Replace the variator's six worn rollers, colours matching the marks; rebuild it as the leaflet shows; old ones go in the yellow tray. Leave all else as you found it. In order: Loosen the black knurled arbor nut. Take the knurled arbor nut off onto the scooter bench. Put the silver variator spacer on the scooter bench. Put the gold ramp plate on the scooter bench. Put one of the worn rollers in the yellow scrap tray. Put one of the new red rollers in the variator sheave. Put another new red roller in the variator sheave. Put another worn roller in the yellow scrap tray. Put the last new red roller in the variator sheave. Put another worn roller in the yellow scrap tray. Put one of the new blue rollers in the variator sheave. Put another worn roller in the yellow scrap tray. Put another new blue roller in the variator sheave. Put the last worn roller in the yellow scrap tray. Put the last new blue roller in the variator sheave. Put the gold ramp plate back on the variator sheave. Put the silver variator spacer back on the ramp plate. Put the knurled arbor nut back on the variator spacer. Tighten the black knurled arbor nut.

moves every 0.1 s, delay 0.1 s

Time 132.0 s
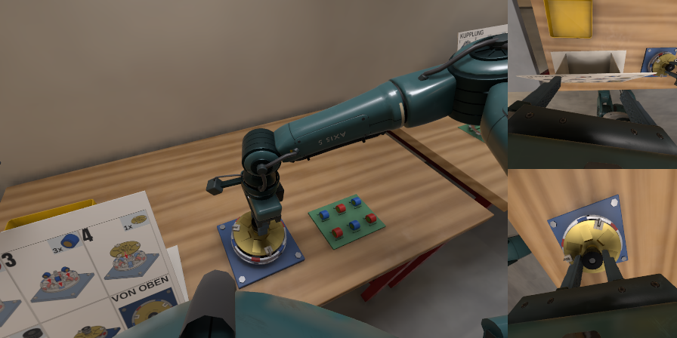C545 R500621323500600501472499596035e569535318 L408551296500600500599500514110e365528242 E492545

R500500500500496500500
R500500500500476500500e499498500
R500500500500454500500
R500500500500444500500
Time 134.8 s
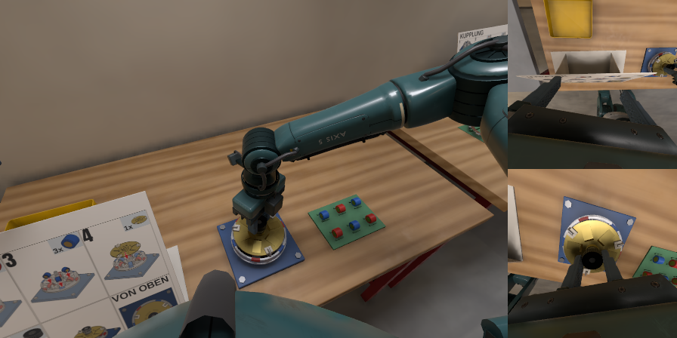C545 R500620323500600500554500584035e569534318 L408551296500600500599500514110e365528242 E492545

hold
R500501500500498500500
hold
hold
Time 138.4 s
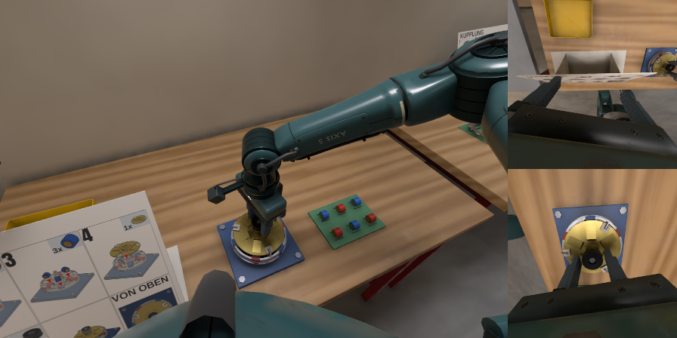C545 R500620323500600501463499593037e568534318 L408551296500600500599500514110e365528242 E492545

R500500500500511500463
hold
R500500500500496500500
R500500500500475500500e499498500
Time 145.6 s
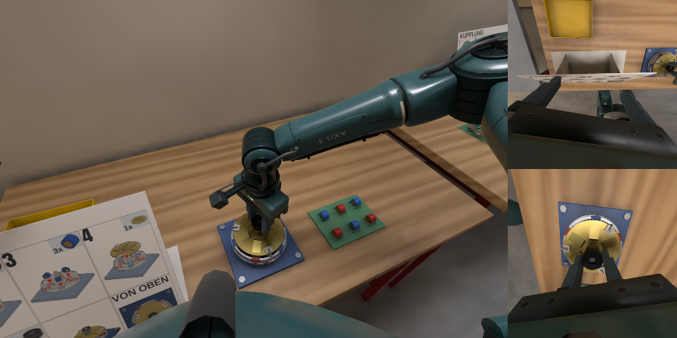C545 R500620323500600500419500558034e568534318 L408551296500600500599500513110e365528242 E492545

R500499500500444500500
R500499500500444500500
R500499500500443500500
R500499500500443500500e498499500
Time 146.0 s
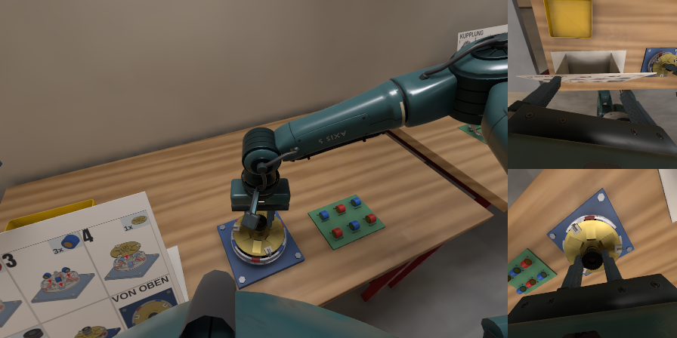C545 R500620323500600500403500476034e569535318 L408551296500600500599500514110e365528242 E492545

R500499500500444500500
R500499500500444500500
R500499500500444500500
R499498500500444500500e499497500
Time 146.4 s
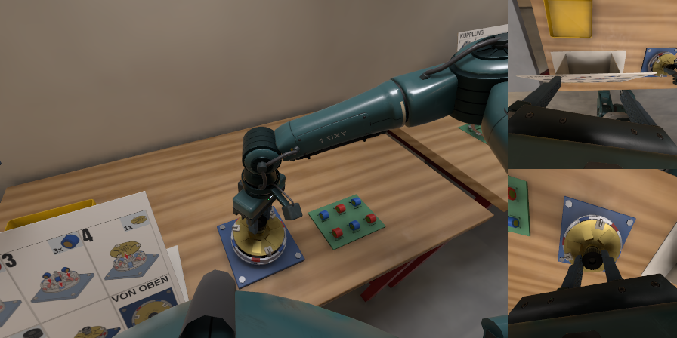C545 R500620323500600500455500410034e569535318 L408551296500600500599500514110e365528242 E492545

R499498500500444500500
R499498500500444500500
R499498500500443500500
R499498500500443500500
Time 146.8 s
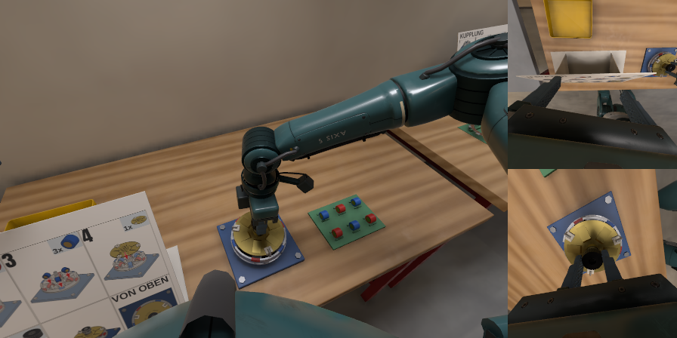C545 R500620323500600500529500404034e569534318 L408551296500600500599500514110e365528242 E492545

R499498500500444500500e499497500
R499498500500444500500
R500497500500444500500
R500497500500443501500
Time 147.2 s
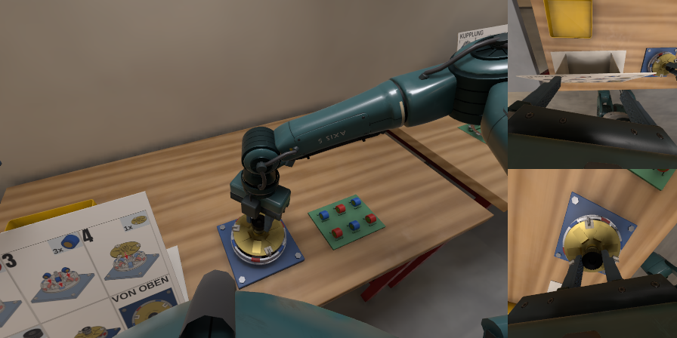C545 R500620323500600500592500460034e569534318 L408551296500600500599500514110e365528242 E492545

R500497500500444500500
R500497500500444500500e498497500
R500497499500444500500
R500500499500443500500
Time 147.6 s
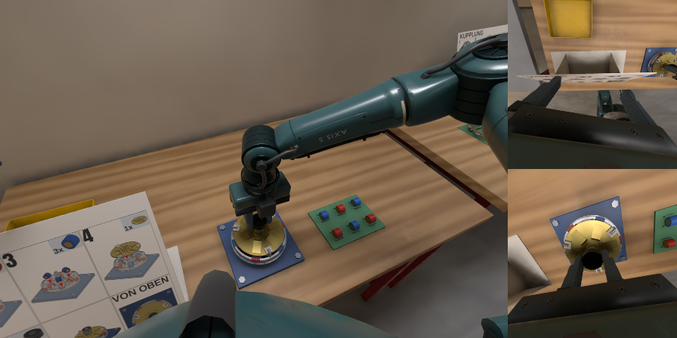C545 R500619324500600500590500544034e569534318 L408551296500600500599500514110e365528242 E492545

R500501500500444500500
R501500500500448500500
R501498500500468500500
R500496500500489500500
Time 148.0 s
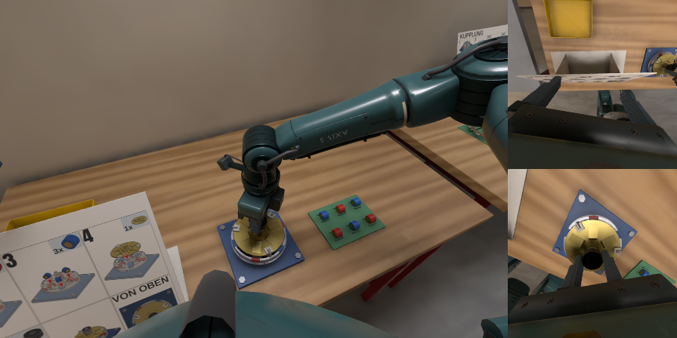C545 R500619323499600500530500596034e570535318 L408551296500600500599500514110e365528242 E492545

hold
hold
hold
R500492500
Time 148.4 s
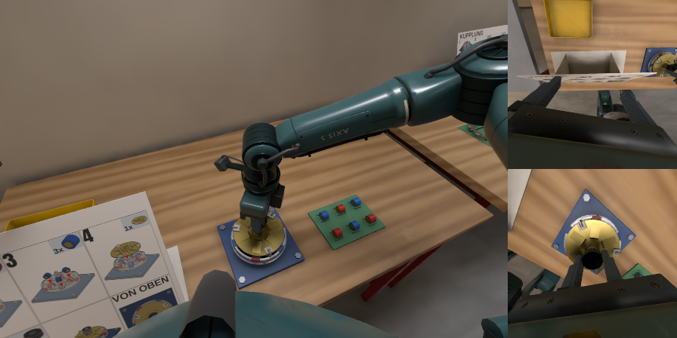C545 R500618323499600500528500596034e570534318 L408551296500600500599500514110e365528242 E492545

R500485501e502487498
R499484505500504500500e501487498
R498487510500510500500e500493499
R497493519500518500500
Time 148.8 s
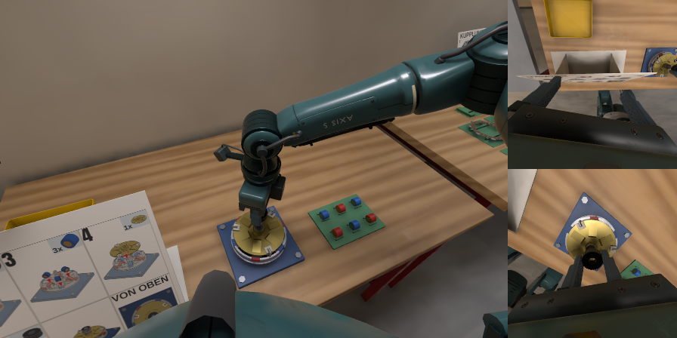C545 R499611326499600500535500594034e570530317 L408551296500600500599500514110e365528242 E492545

R496498526500524499500
R495501529500528499500
R495500531501529500500
R495500531501529501500
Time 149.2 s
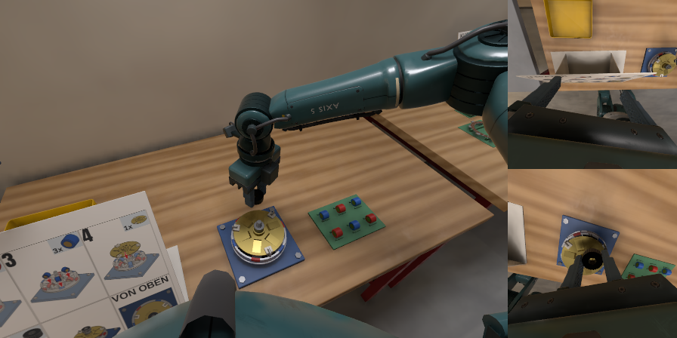C545 R497611338500600500570500572034e566531318 L408551296500600500599500514110e365528242 E492545

R495501530500529500500
R495504530500529500500
R495510530501527500500
R496523524501522500500
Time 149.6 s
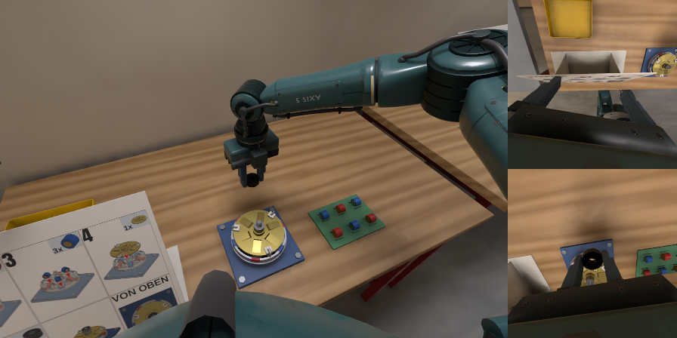C545 R495613351500600500594500535034e560535319 L408551296500600500599500514110e365528242 E492545

R497536517501516500500e483520502
R499545509501509500500
R500548503
R500543500
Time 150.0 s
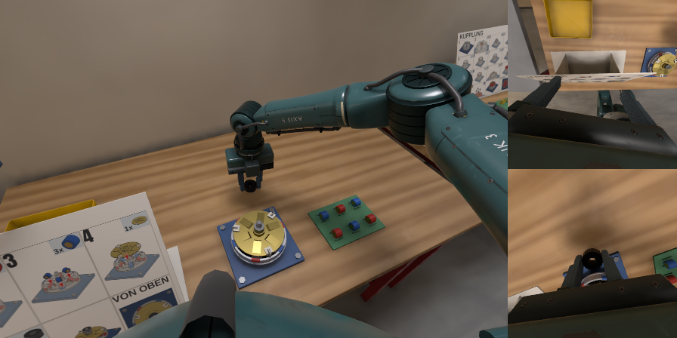C545 R494632356500600500598500519034e553547320 L408551296500600500599500514110e365529242 E492545

R500533500
R500523500
R500514499
R500507500
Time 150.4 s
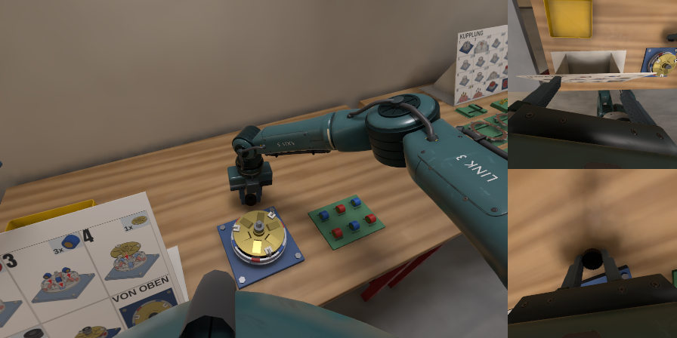C545 R494643356500600501598500519034e550554319 L408551296500600500599500514110e365528242 E492545

hold
hold
hold
R500501500500500500512
hold
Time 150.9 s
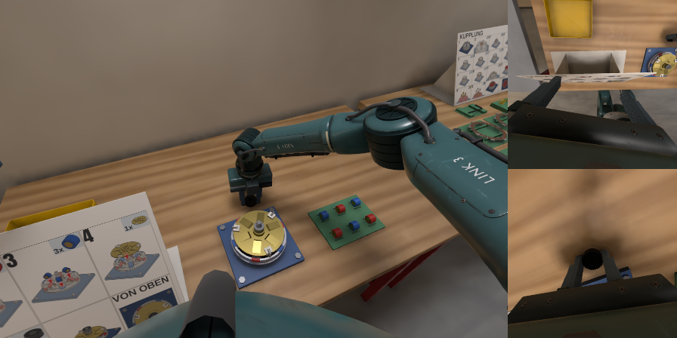C545 R494643356500600501598500520035e550554319 L408551296500600500599500514110e365528242 E492545

hold
hold
R499496499
R499489499
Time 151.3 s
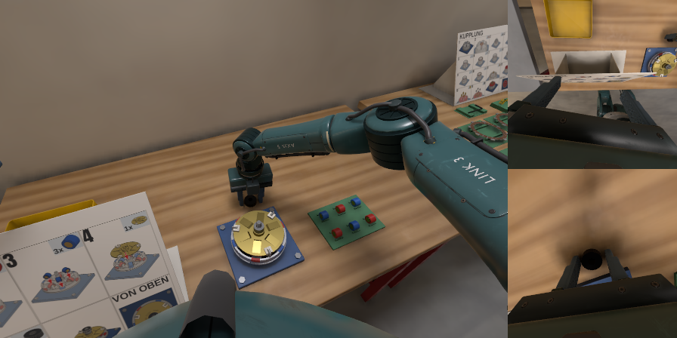C545 R494643356500600500598500520046e551554319 L408551296500600500599500514110e365528242 E492545

R500476501
R501462501
R501452498
R501446494e513464500
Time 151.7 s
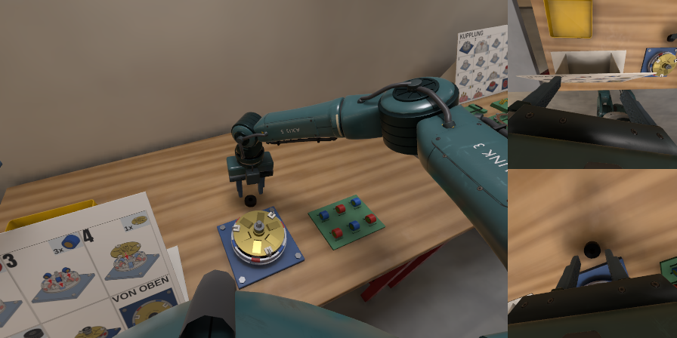C545 R494627356500600501598500520046e555544320 L408551296500600500599500514110e365528242 E492545

R503451484500497500500
R505463470499495500500
R507478457499493500492
R508491448499491500500
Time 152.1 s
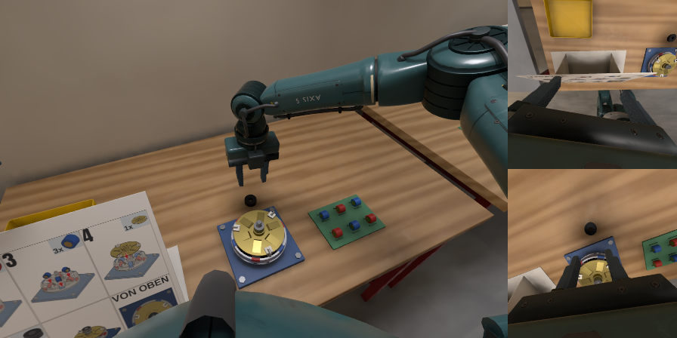C545 R496610343499600501596500527041e564531318 L408551296500600500599500514110e365528242 E492545

R508499448499491500500
R507502456499492500500e512490496
R505506470499495500500e505495498
R502510484500497500500
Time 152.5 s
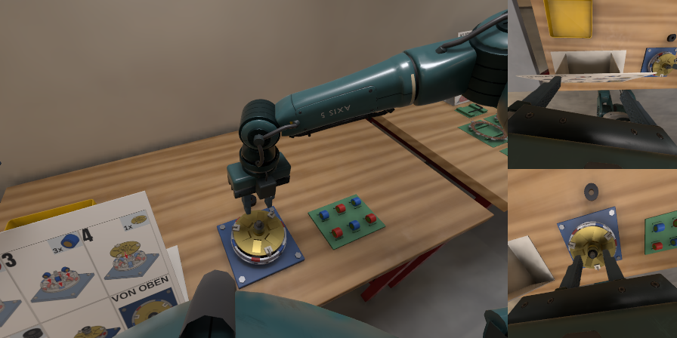C545 R499611325499600501593500537038e569527317 L408551296500600500599500514110e365528242 E492545

R501511493
hold
hold
hold
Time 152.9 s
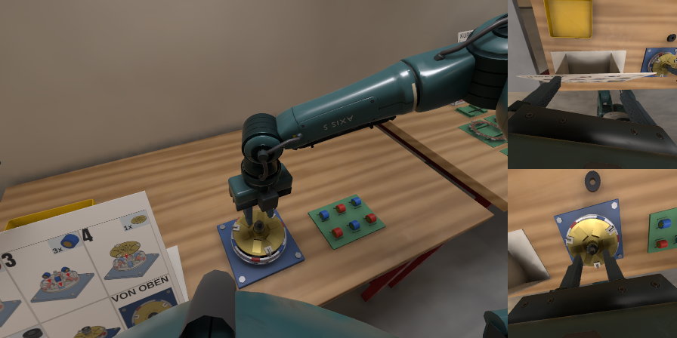C545 R500613323499600501592500539038e569528317 L408551296500600500599500514110e365528242 E492545

hold
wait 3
R500506500
R500513501499500500500
R500519501
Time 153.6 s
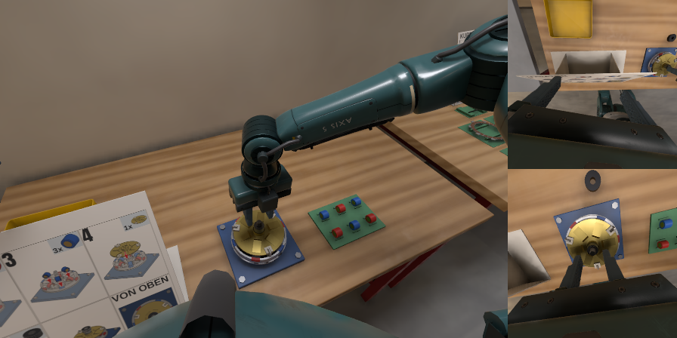C545 R500615323499600501592500538038e569529317 L408551296500600500599500514110e365528242 E492545

R500522500
R500519499
R500514499
R501508500
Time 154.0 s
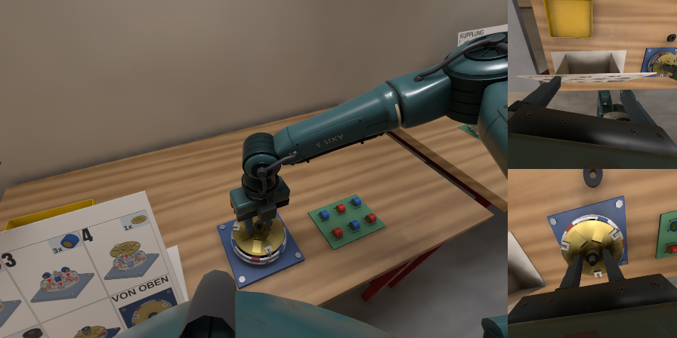C545 R500624323500600500592500539038e567534318 L408551296500600500599500514110e365528242 E492545

hold
hold
R499499500500499500462
hold
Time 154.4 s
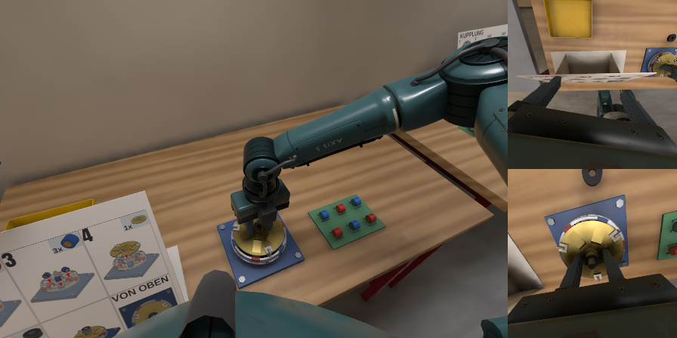C545 R500625323500600500592500539038e567535318 L408551296500600500599500514110e365528242 E492545

hold
hold
hold
hold
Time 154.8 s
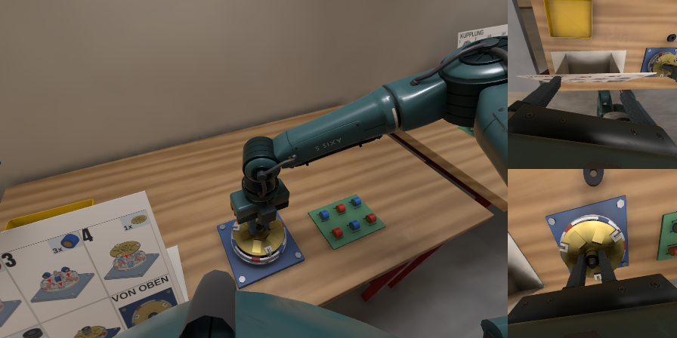C545 R500625323500600500592500539023e567535319 L408551296500600500599500514110e365528242 E492545

R500499500
R500493500
R500486501
R501479500
R501475500
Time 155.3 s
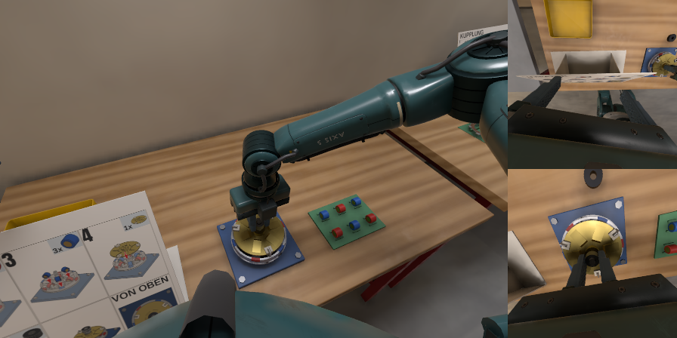C545 R500619323500600500592500539023e568532318 L408551296500600500599500514110e365528242 E492545

R504475500
R510478500
R521487498e519489493
R534495497
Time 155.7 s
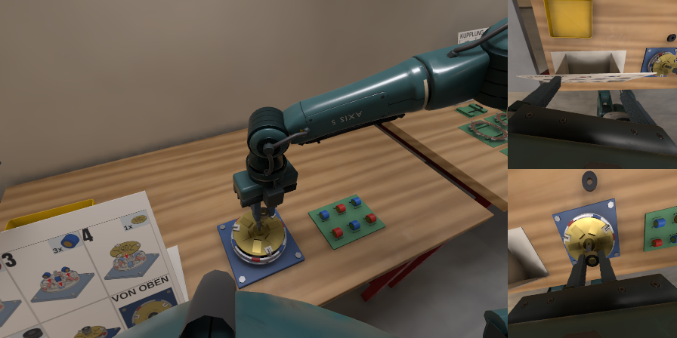C545 R503610323499600500592500539023e572528316 L408551296500600500599500514110e365528242 E492545

R543499496
R547502496
R546508495
R542516495
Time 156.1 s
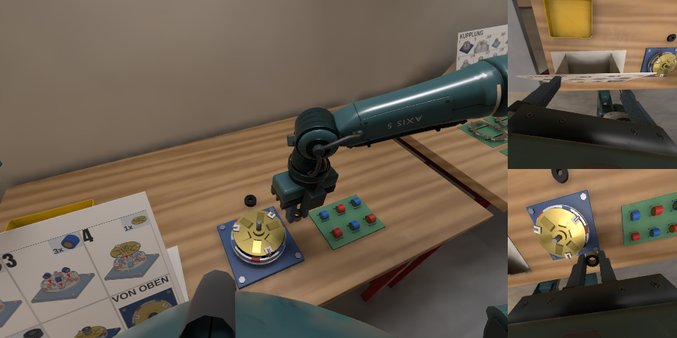C545 R525612321499600500592501539023e594528307 L408551296500600500599500513110e365528242 E492545

R531528497e519512489
R519539498e508522497
R509545499e502532502
R503545500e495529506
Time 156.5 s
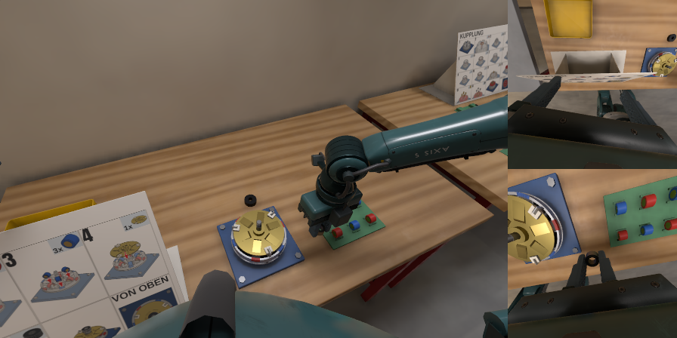C545 R535628320500600500592500539023e600537305 L408551296500600500599500514110e365528242 E492545

R500538500
R500530499
R500521499
R500513500e499511500
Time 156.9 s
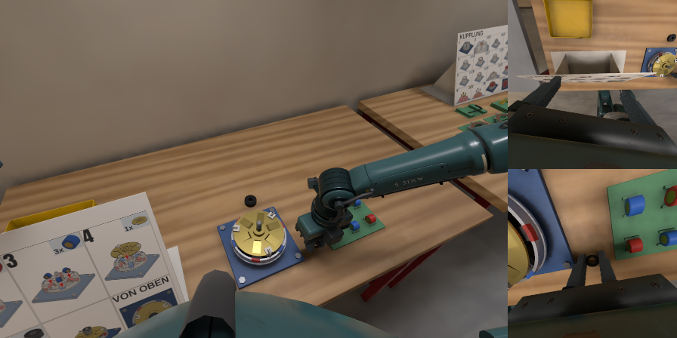C545 R535642320500600500592500539023e597544307 L408551296500600500599500514110e365528242 E492545

R500506500e500509499
hold
hold
hold
R500500500500500500513
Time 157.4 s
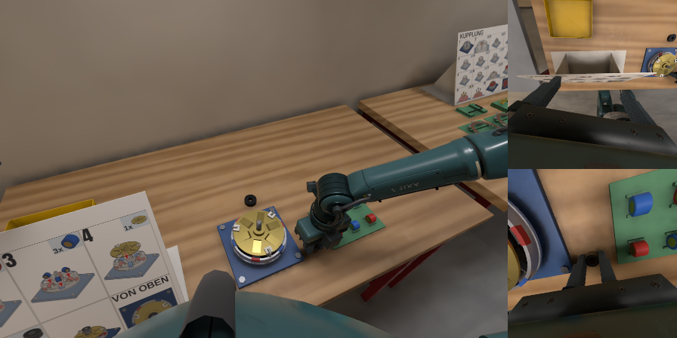C545 R535644320500600500592500539023e597547307 L408551296500600500599500514110e365528242 E492545

hold
hold
hold
R500496500
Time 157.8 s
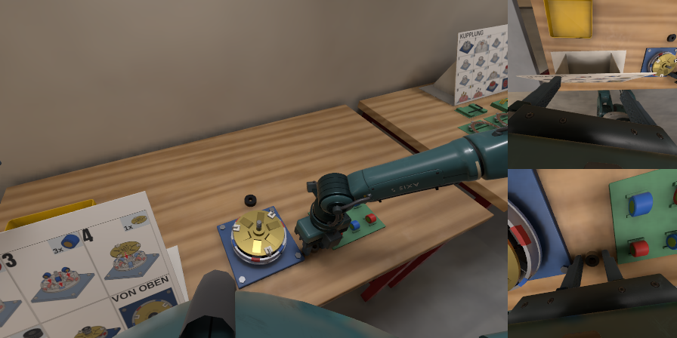C545 R535644320500600500592500539036e597547307 L408551296500600500599500514110e365528242 E492545

R500488501
R500476501
R500464500
R498454500
